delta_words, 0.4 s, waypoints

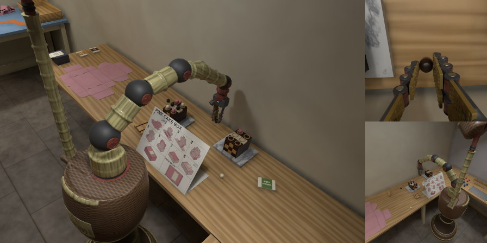R 297 1110 1335, 0 100 0, -68 0 73, 23. Base. Camera 1222, 4 65 76, 100 -7 0

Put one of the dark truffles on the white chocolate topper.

R right 77 up 61 near 112 tipaway 0 close 3 B500500500
